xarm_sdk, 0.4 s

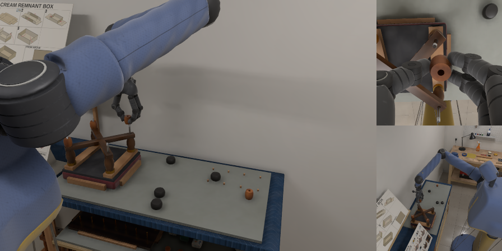R 771 -33 261, 1 -1 -100, -10 -100 1, 22, tips 0 -23 176, 15 21 177, -15 22 178. Base. Camera -352 -666 801, 87 27 -41, 30 -95 1
arm.set_servo_cartesian([771.3, -32.8, 261.1, 179.3, -0.5, -5.5])
arm.set_gripper_position(124)
arm.move_thumb(0.0, -23.1, 176.2)
arm.move_index(15.2, 21.1, 177.5)
arm.move_middle(-15.2, 22.1, 177.9)
base.move(0.0, 0.0, 0.0)

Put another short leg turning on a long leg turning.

arm.set_servo_cartesian([769.7, -22.5, 254.6, 179.5, -0.4, -5.5])
arm.set_gripper_position(41)
arm.move_thumb(0.0, -16.3, 173.8)
arm.move_index(15.2, 17.0, 176.2)
arm.move_middle(-15.2, 15.7, 175.7)
base.move(0.0, 0.1, 0.0)
